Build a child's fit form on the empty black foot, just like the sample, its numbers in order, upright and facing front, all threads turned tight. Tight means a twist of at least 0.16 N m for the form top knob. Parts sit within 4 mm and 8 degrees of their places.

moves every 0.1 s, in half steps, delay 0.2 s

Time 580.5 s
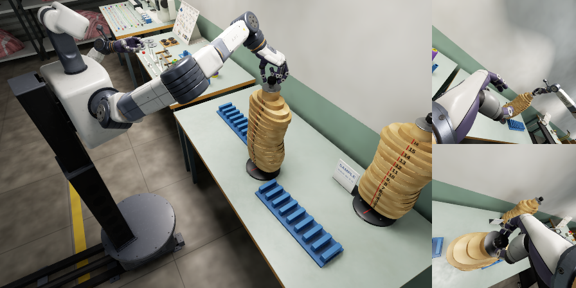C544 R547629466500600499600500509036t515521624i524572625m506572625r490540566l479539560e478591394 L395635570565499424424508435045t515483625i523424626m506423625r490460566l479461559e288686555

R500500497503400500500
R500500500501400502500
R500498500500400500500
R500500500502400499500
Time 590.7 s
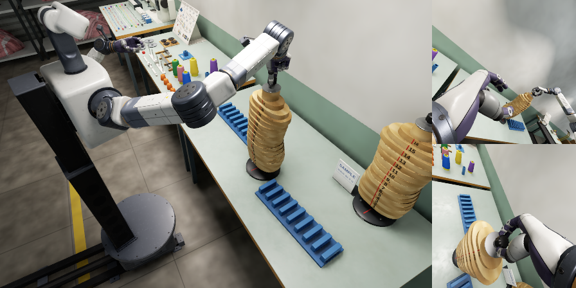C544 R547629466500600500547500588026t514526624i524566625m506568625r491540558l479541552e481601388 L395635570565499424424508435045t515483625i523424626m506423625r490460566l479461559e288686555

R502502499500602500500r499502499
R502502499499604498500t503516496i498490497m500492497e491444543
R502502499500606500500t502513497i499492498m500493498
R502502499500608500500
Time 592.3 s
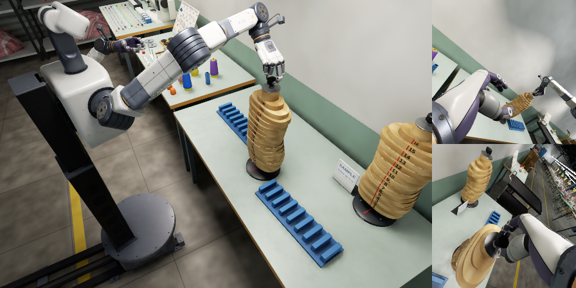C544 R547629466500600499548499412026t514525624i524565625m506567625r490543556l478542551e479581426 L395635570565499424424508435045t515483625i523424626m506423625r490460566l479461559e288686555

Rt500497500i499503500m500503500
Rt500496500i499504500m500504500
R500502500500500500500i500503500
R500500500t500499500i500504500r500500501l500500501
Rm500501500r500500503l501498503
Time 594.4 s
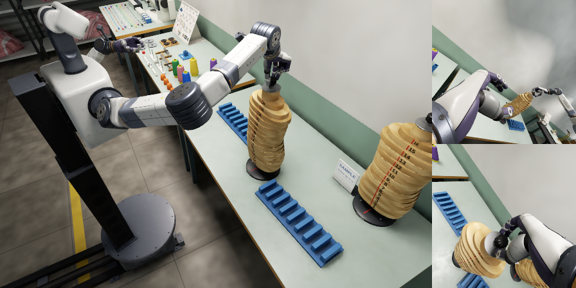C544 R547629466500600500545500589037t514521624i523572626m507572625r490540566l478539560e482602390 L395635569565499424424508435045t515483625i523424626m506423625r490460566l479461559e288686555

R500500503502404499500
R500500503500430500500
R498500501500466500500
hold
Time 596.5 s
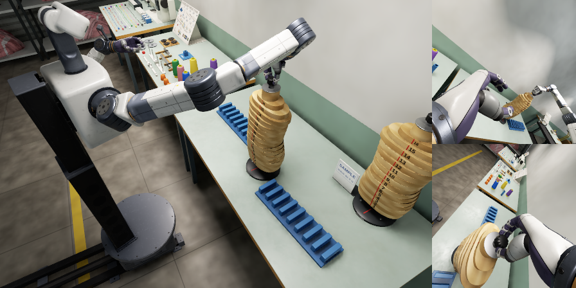C544 R547629466500600501468500595027t515526625i524568625m506568625r490540565l479539559e489603409 L395635570565499424424508435045t515483625i523424626m506423625r490460566l479461559e288686555

Ri499489497m500490496r500500497l501501497
Rr500500497
R500500503500518500500i498489497r500500497l500500498
R501500502498548501500r500501497l500500498
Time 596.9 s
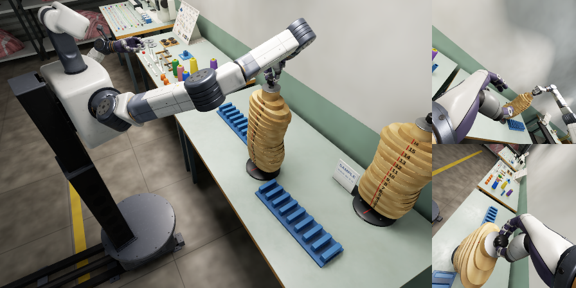C544 R547629466500600501468499595026t515527624i524567625m506567625r490540561l479540555e489603409 L395635569565499424424508435045t515483625i523424626m506423625r490460566l479461559e288686555

R499500498498576501500
R499500498500594500500r500501497l500501498
R500500500502600499500
R500500503502598499500
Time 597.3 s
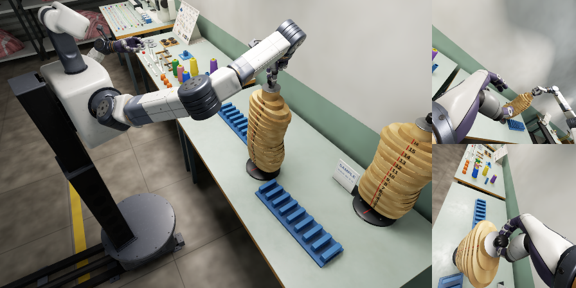C544 R547629466500600499518501598026t514527624i524567625m506567625r490541558l479540552e484602394 L395635569565499424424508435045t515483625i523424626m506423625r490460566l479461559e288686555

R500500503500598500500r500501499l500501499
R501500502500598500500
R501502502500598500500
R501502502500600500500e488446535
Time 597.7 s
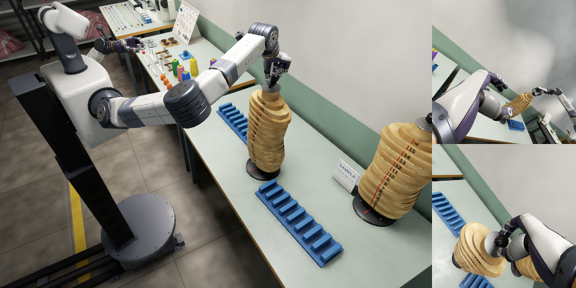C544 R547629466500600500579500562026t514527624i524567625m506567625r490542556l478542551e478596387 L395635569565499424424508435045t515483625i523424626m506423625r490460566l479461559e288686555

R503502500500604500500
R503502500500606500500
R503502500498608501500
R503502500498606501500t504522493r499501500e516480602
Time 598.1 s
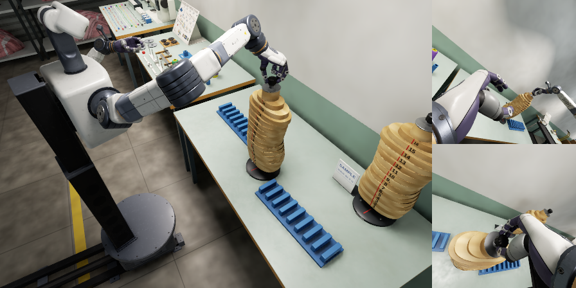C544 R547629466501600500600499491026t514527624i524567625m506567625r490542556l478542551e476584398 L395635569565499424424508435045t515483625i523424626m506423625r490460566l479461559e288686554

R502502499498604501500e525504597
R502502499501598502500
R500502500500582500500
R500502500498548501500
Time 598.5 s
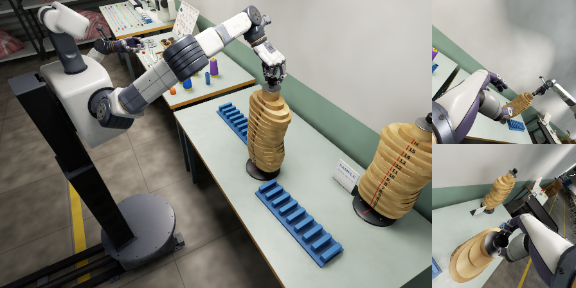C544 R548630466501600500566500425026t515527624i524567625m506567625r490543556l478542551e479581419 L395635570565499424424508435045t515483625i523424626m506423625r490460566l479461559e288686555

R500502500500518503500
hold
hold
hold
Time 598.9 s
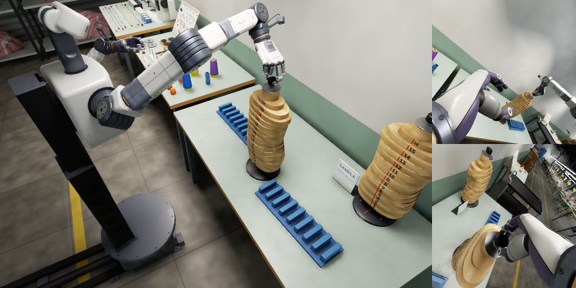C544 R547630466500600500548500412026t515527624i524567625m506567625r490543556l478542551e480582426 L395635570565499424424508435045t515483625i523424626m506423625r490460566l479461559e288686555

Rt503521494m500491497
Rt502510498i499495499m500495499
Rt500499500i500501500m500501500
Rt500498500i500502500m500502500
Rt500496500i500504500m500504500
hold
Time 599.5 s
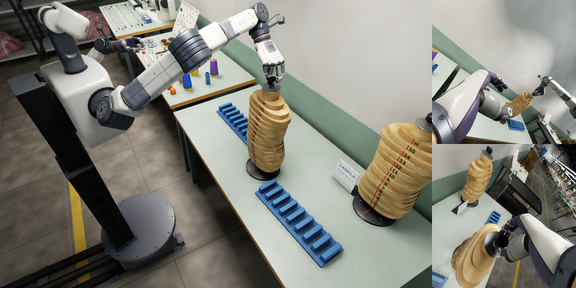C544 R547630466500600500548500412030t515524625i524569625m506569625r490543556l478542551e480582426 L395635570565499424424508435045t515483625i523424626m506423625r490460566l479461559e288686555

hold
Rr500499502l500499504
Rr500498506l500499503
R500500500500480500500r500499504l501498506
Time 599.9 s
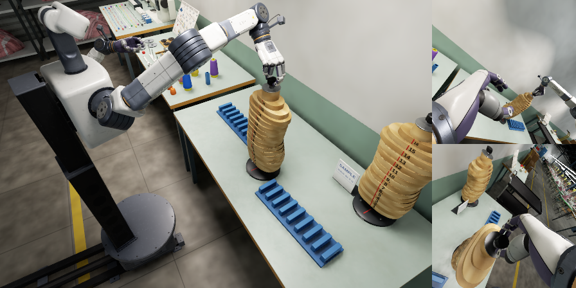C544 R547630466500600500548500412035t515522625i524572625m506572625r490543557l478541552e480582426 L395635570565499424424508435045t515483625i523424626m506423625r490460566l479461559e288686555

R502500499500448500500l501499503
R500498497500422500500r500500502l500500503
R499498498502406499500l500500502
R499498498502398499500r500500502
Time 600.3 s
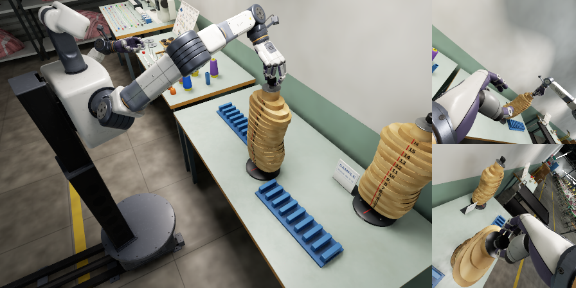C544 R548630466500600499575500434036t515521625i524572625m506572625r490541562l478540557e479581416 L395635570565499424424508435045t515483625i523424626m506423625r490460566l479461559e288686555

R500500500500396500500r500500502l501500501
R501500502500394500500r500500502l501500501
R500500503503394500500
R500500500503396500500r500499501
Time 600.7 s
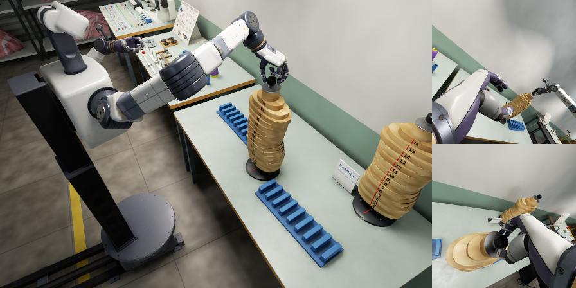C544 R547630466500600499600500505036t515521625i524572625m506572625r490541564l479540559e478589395 L395635570565499424424508435045t515483625i523424626m506423625r490460566l479461559e288686555

R500500497500400500500r500499501
R502500499500400500500e515548487
R500500500501400502500
R500502500501398502500
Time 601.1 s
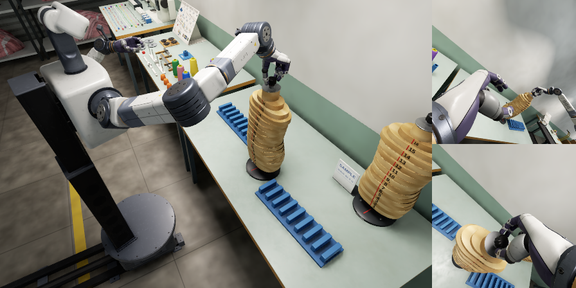C544 R547629466500600499569500572036t515521625i524572625m506572625r490540566l479539559e480600387 L395635569565499424424508435045t515483625i523424626m506423625r490460566l479461559e288686555

R500500500502396499500
R500500500502398499500
R500500500502404499500
R500500503500426500500
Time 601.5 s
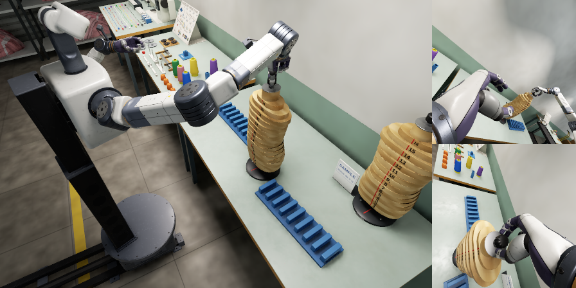C544 R547630466500600500501500600036t515521625i524572625m506572625r490540566l479539559e486603398 L395635569565499424424508435045t515483625i523424626m506423625r490460566l479461559e288686555

R500500503500464500500
hold
hold
R499500498
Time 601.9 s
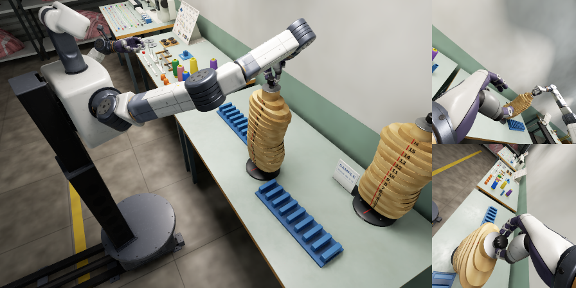C544 R547630466500600501468499595036t515521625i524572625m506572625r490540566l479539559e489603409 L395635570565499424424508435045t515483625i523424626m506423625r490460566l479461559e288686555

Rt500506500i500495500m500495500
hold
R500500500t500502500i500495500m500495500
R499500498500498500500i500499500m500498500
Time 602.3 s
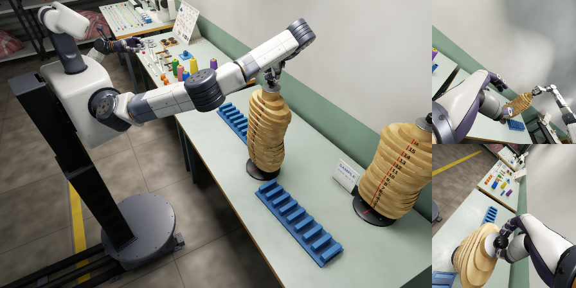C544 R547630466500600501468499595030t515524625i524568626m506568625r490540566l479539559e489603409 L395635570565499424424508435045t515483625i523424626m506423625r490460566l479461559e288686555

Rt501510498i499496499m500497499
Rt502519495i499493498m500494497r500500497l500500498
Rt502524493i499489497m500490496
Rr500500497l501500497
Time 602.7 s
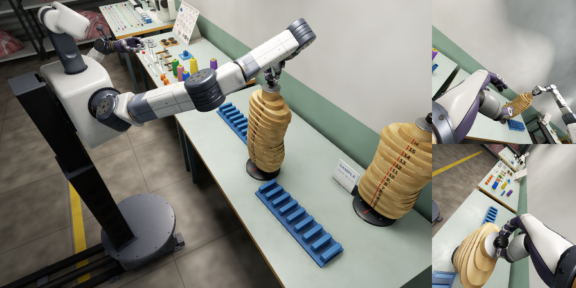C544 R547630466500600501467499594027t515525624i524568625m506567625r490540565l479539559e489603409 L395635570565499424424508435045t515483625i523424626m506423625r490460566l479461559e288686555

Ri498489497r500500497
Rl501501498
R500498500500516500500r500500497l500500498
R500500500500546500500
R500500500500574500500t503522493r500501497l500500498
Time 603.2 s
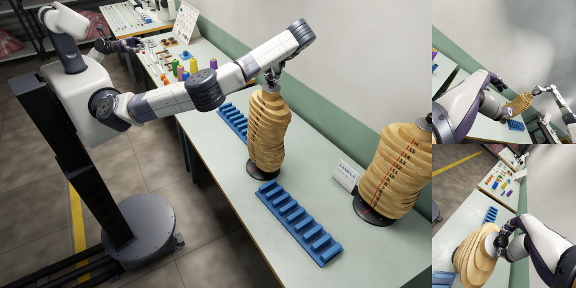C544 R547630466500600501468499595026t514526624i524567625m506567625r490540561l479540555e489603408 L395635570565499424424508435045t515483625i523424626m506423625r490460566l479461559e288686555

R499500498500592500500
R500500500500602500500e468500424
R501500502500602500500t504522494r500501498l500501498
R501500502500600500500
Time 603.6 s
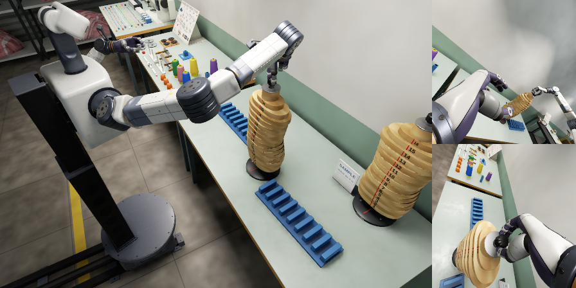C544 R547630466500600500525500597026t514526624i524567625m507567625r490541558l479540553e483603391 L395635569565499424424508435045t515483625i523424626m506423625r490460566l479461559e288686555

R501500502500602500500
R500500503500602500500r500502499l500501499
R501500502500604500500
R501500502500604500500
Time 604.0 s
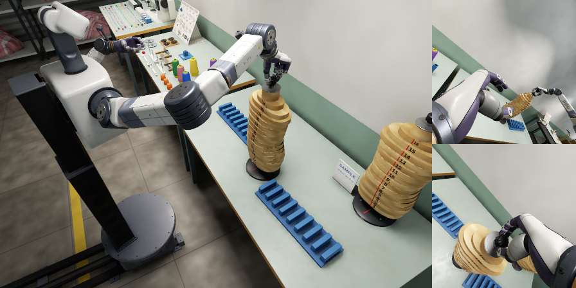C544 R547630466500600500585500553026t514526624i524567625m507567625r490542556l478541551e478595388 L395635569565499424424508435045t515483625i523424626m506423625r490460566l479461559e288686555

R501500502498606501500
R502502499498608501500
R502500499498608501500e515476600
R500500500498604501500e523500601
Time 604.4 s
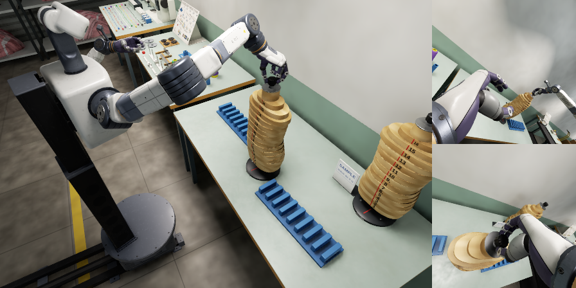C544 R547630466500600500598500480026t514526624i524567625m507567625r490543555l478542550e477582404 L395635569565499424424508435045t515483625i523424626m506423625r490460566l479461559e288686555

R503502500498596501500
R500502500498580501500
R498502501498544501500
R500502500501516502500
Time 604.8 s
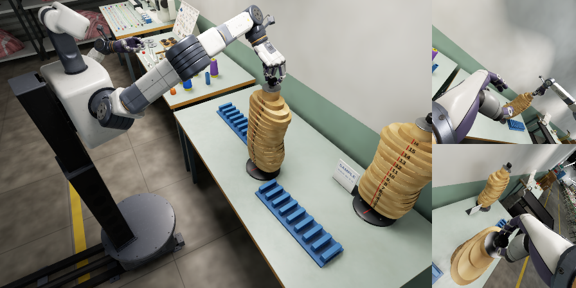C544 R548630466501600500559499419026t514526624i524567625m507567625r490543555l478542550e480583423 L395635570565499424424508435045t515483625i523424626m506423625r490460566l479461559e288686555

hold
hold
hold
hold
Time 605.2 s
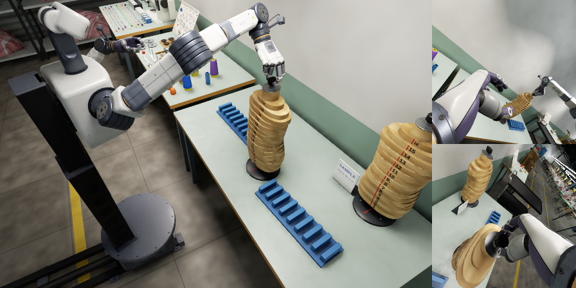C544 R547630466500600500548500412026t514526624i524567625m507567625r490543555l478542550e480583425 L395635569565499424424508435045t515483625i523424626m506423625r490460566l479461559e288686555

R499502498
hold
hold
R502502499
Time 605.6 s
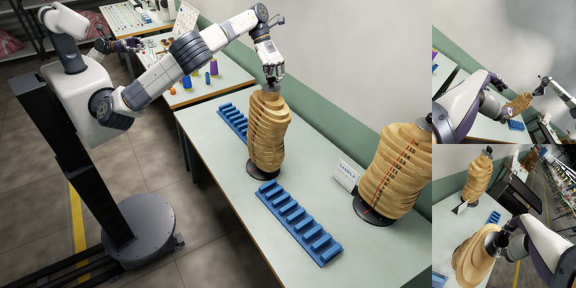C544 R547630466500600500548500413026t514526624i524567625m507567625r490543555l478542550e480583425 L395635570565499424424508435045t515483625i523424626m506423625r490460566l479461559e288686555

hold
Rt503520494i499490497m499491497
Rt502509498i499496499m500496499
Rt500499500i500501500m500501500
Rt500498500i500503500m500503500
Rt500496500i500505500m500505500
hold
Ri500502500m500502500
Rr500499502l500499501
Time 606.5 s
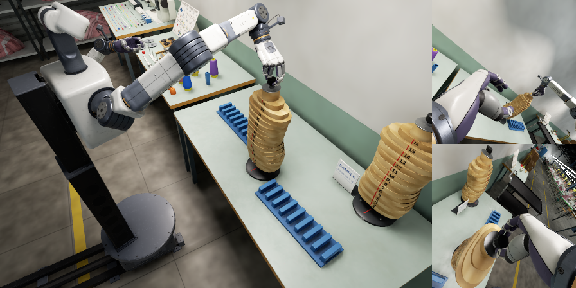C544 R547630466500600500548500412035t514522625i524571625m506571625r490543555l478542550e481583425 L395635570565499424424508435045t515483625i523424626m506423625r490460566l479461559e288686555

Rr500498506l501498505
R500500500500476500500t501500500r500499504l501499504
R500500500500444500500r500497504l500500504
R499498498500420500500r500498504l500499504
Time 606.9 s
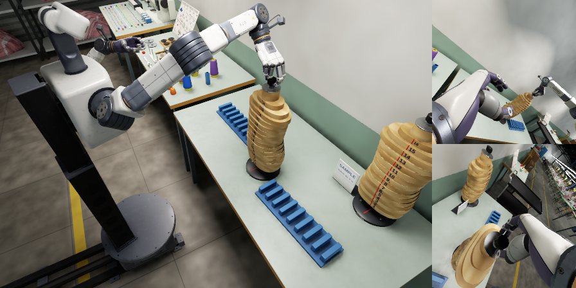C544 R548630466500600500554500416037t515521625i524572625m506572625r490542560l478540554e480583423 L395635570565499424424508435045t515483625i523424626m506423625r490460566l479461559e288686555

R499498498500404500500t500501500
R500500500502398499500l501499503
R500500500502396499500r500500502
R500500500500396500500
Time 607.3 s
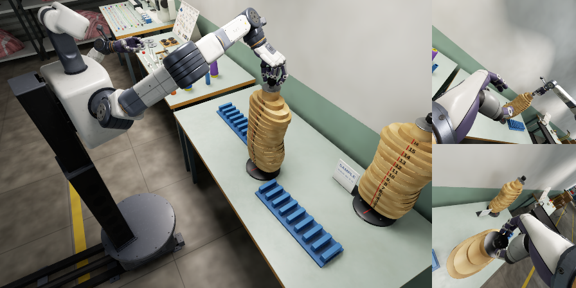C544 R547630466500600499595500469036t515521625i524572625m506572625r490540564l478539558e478585403 L395635569565499424424508435045t515483625i523424626m506423625r490460566l479461559e288686555

R500500500500396500500r500501501
R500500500503398500500r500501501
R500500500503400500500
R500500500501400502500e517546490
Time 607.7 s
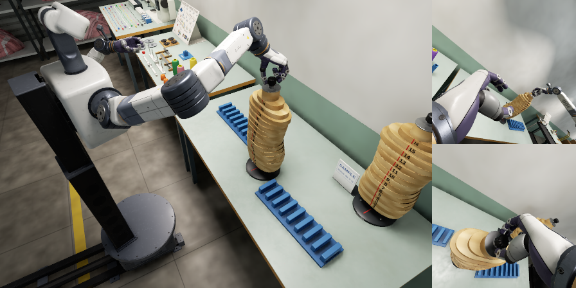C544 R547630466500600499590500544036t515521625i524572625m506572625r490540566l479539559e478597388 L395635570565499424424508435045t515483625i523424626m506423625r490460566l479461559e288686555

R502500499500400500500
R502502499500398500500
R500500500500396500500
R498500501502398499500
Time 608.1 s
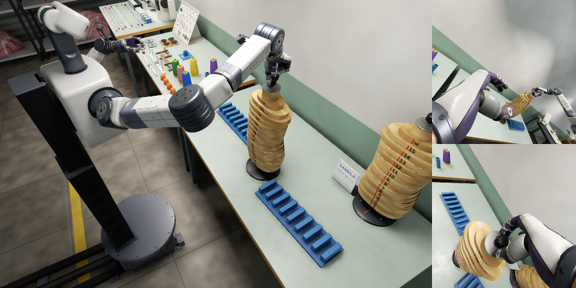C544 R547630466500600500536500593036t515521625i524572625m506572625r490540566l479539559e483603390 L395635569565499424424508435045t515483625i523424626m506423625r490460566l479461559e288686554

R500500503502408499500
R501500502500430500500
R498500501500466500500
hold
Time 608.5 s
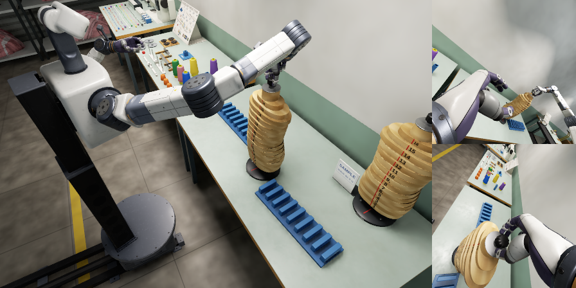C544 R547630466500600501471499596036t515521625i524572625m506572625r490540566l479539559e489603407 L395635570565499424424508435045t515483625i523424626m506423625r490460566l479461559e288686554

R499500496
hold
hold
Rt500506500i500495500m500495500
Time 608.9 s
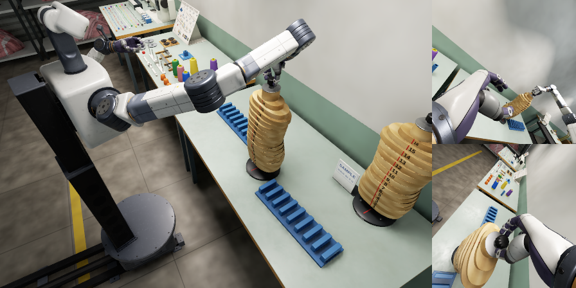C544 R547630466500600501468499595036t515521625i524572625m506572625r490540566l479539559e489603409 L395635569565499424424508435045t515483625i523424626m506423625r490460566l479461559e288686555

hold
Rt500505500i500495500m500495500
Rt500500499i500495500m500501500
Rt500506498i499498499m500498499
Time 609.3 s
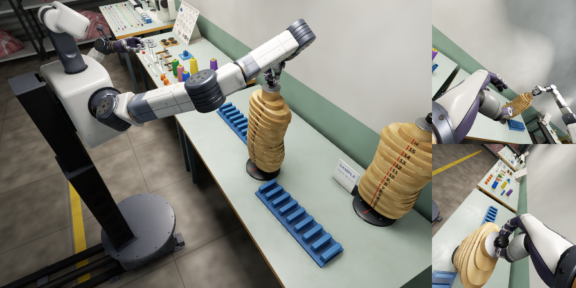C544 R547630466500600501468500595029t515525625i524568626m506569626r490540566l479539559e489603409 L395635570565499424424508435045t515483625i523424626m506423625r490460566l479461559e288686555

Rt501515497i499495499m500494498r500500498l500500498
Rt502518496i499494498m500492498r500500497
Ri499493498l501500497
Rr500500497
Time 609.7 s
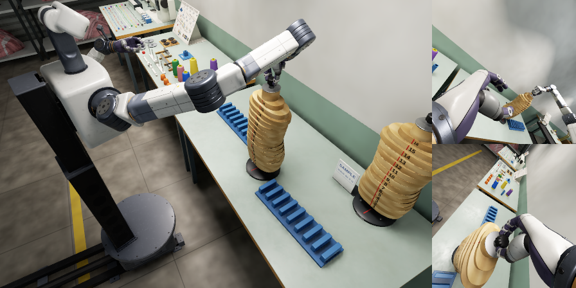C544 R547630466500600501468500595027t515526624i524567625m506569625r490540564l479539558e489603409 L395635570565499424424508435045t515483625i523424626m506423625r490460566l479461559e288686555

Rt501515496m499492497r500500497l501501497
R500500500500516500500
R500500500500548500500r499500497l500500498
R500500500500576500500l500500498
R499500498500594500500t502516496r500501497l500500498
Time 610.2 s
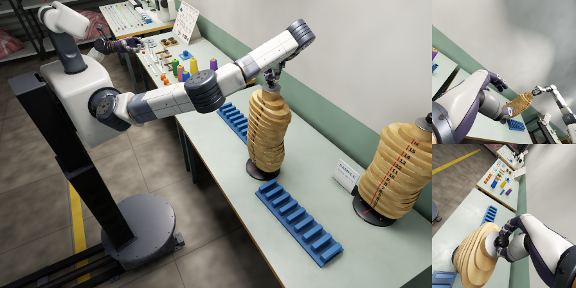C544 R547630466500600500477500597027t515526624i524567625m506568625r491540561l479540554e488603403 L395635570565499424424508435045t515483625i523424626m506423625r490460566l479461559e288686555

R500500500500602500500t502517495i499492498m500492497l500501498e468500427
R501500502500602500500t503519495i499491498m500490497r500501498
R501500502500602500500t503521493i499490497m500489496r499501499l500501499
R501500502500600500500l500501499
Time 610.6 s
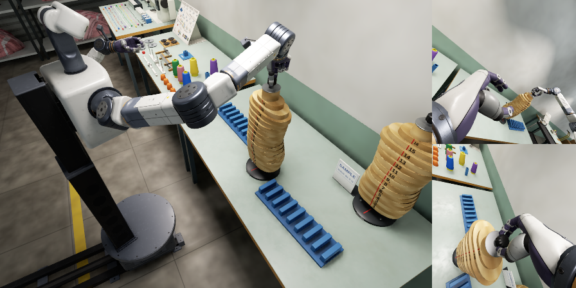C544 R547630466500600500545500590026t514527624i524567625m506568625r490541557l479540552e481602388 L395635569565499424424508435045t515483625i523424626m506423625r490460566l479461559e288686554

R501500502500602500500i498490497r500501499
R502500499500604500500t503521494r500502499
R502500499500606500500
R502500499500606500500
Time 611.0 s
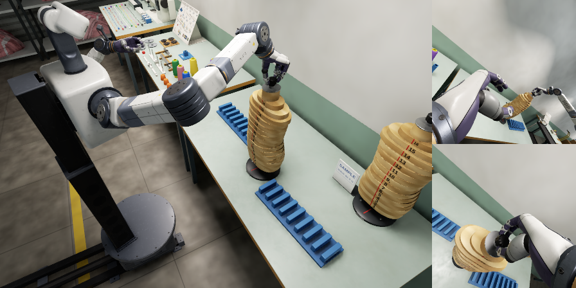C544 R547630466500600500594500535026t515527624i524567625m506568625r490542556l478541551e478593391 L395635569565499424424508435045t515483625i523424626m506423625r490460566l479461559e288686555

R502500499500608500500
R502500499500608500500e507466606
R502502499500604500500
R502502499500596500500
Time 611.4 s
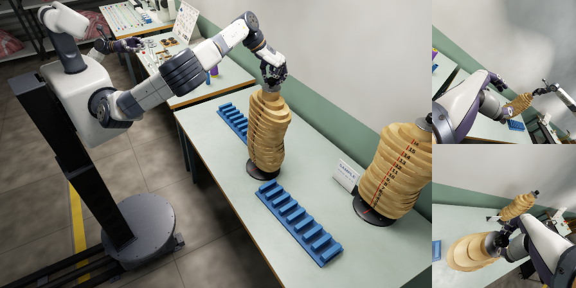C544 R547630466500600500591500459026t515526624i524567625m506568625r490543556l478541551e478582409 L395635570565499424424508435045t515483625i523424626m506423625r490460566l479461559e288686555

R502500499498576501500
R500500500498538501500
R499500498500510500500
hold
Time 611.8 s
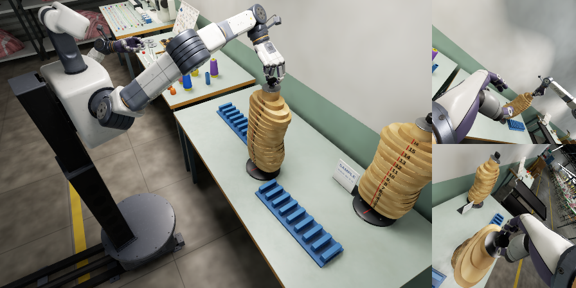C544 R547630466500600500549500413026t515526624i524567625m506568625r490543556l478541551e479582426 L395635570565499424424508435045t515483625i523424626m506423625r490460566l479461559e288686555

hold
Rt502521494m500491497
Rt501510498i499495499m500495499
Rt500499500i500501500m500501500
Rt500498500i500502500m500502500
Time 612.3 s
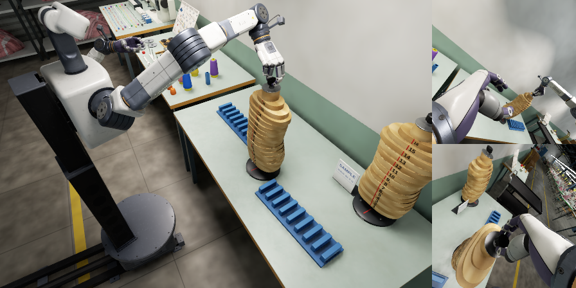C544 R547630466500600500548500413027t515526624i524567625m506568625r490543556l478541551e479582426 L395635570565499424424508435045t515483625i523424626m506423625r490460566l479461559e288686555

Rt500497500i500504500m500504500
hold
Rt500498500m500501500
Rr500499502l500499501
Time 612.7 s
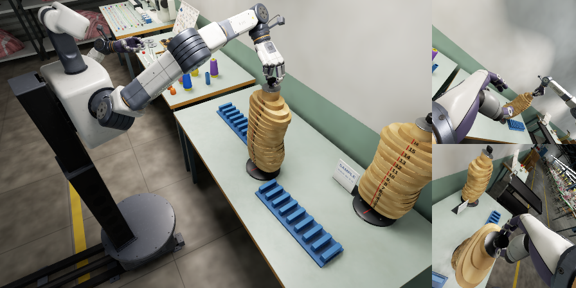C544 R547630466500600500548500413034t515523624i524571625m506572625r490543556l478541551e479582426 L395635570565499424424508435045t515483625i523424626m506423625r490460566l479461559e288686555

Rr500500504l501497503
R500500500500480500500i500501500m500501500r500499504l501498505
R502500499500448500500r500497504
R502500499500422500500r500497504l500500502
R499500498500406500500r500499505l500500502
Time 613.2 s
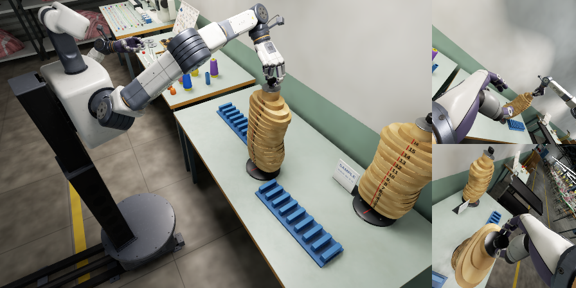C544 R547630466500600500558500419035t515522624i524572625m506572625r490542560l479539555e479581421 L395635570565499424424508435045t515483625i523424626m506423625r490460566l479461559e288686555

R498500501502398499500
R498500501502396499500r500500502l500500502
R500500500500396500500r500500501
R500500500501396502500l501500502e507566424
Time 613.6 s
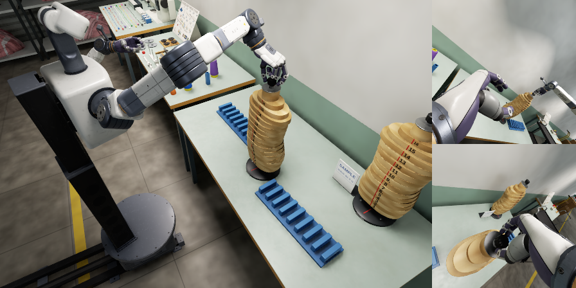C544 R547630466500600500597500476036t515522624i524572625m506573625r490540565l478539557e477586399 L395635569565499424424508435045t515483625i523424626m506423625r490460566l479461559e288686555

R500502500501396502500
R502502499502398499500
R502500499502398499500
R500500500500400500500
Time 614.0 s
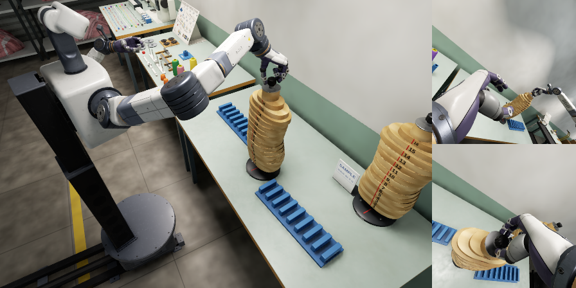C544 R547630466500600499586500551036t515521624i524572625m506573625r490540566l479539559e479598387 L395635569565499424424508435045t515483625i523424626m506423625r490460566l479461559e288686555

R500500500500400500500
R500500500500398500500
R500500500500398500500
R500500500500404500500
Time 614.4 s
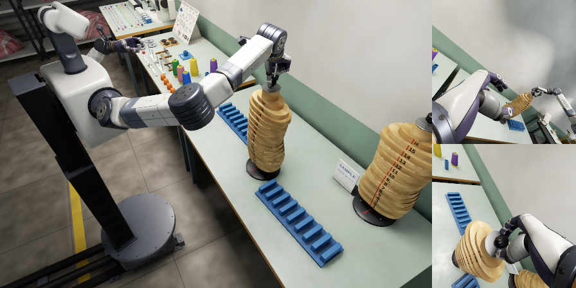C544 R547630466500600500529500596036t515521624i524572625m506573625r490540566l479539559e484602393 L395635569565499424424508435045t515483625i523424626m506423625r490460566l479461559e288686555

R500500503501426502500
R498500504501464502500
R497500500500490500500
hold
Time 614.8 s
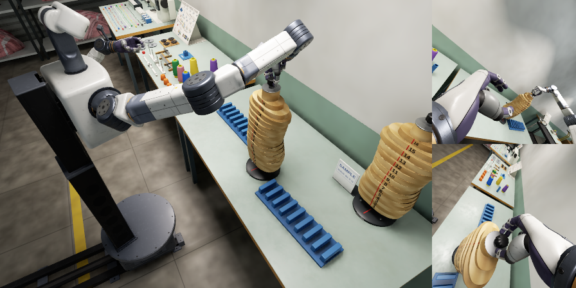C544 R547630466500600501469499595036t515521624i524572625m506573625r490540566l479539559e489603409 L395635570565499424424508435045t515483625i523424626m506423625r490460566l479461559e288686555

R500500497
Rt500505500i500496500m501495500
hold
Rt500505500i500496500m500495500
